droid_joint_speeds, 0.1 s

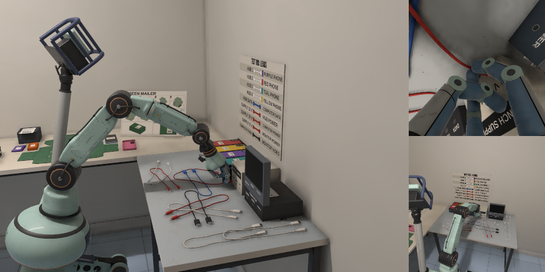R joints 9 23 84 10 36 -15, 643 -79 25, 41 1 -91, 91 1 41, 13, tips 0 28 101, 7 -3 143, -7 -3 143. Torso joints 74. Base. Camera 209 -1529 710, 22 93 -30, 97 -24 -2

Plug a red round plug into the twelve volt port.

[-0.01, 0.05, -0.08, -0.02, 0.03, 0.03, 1.00, 0.000, 0.000, 0.000, 0.000, 0.000, 0.000, 0.000, 0.000, 0.000, 0.000, 0.000, 0.000, 0.00]
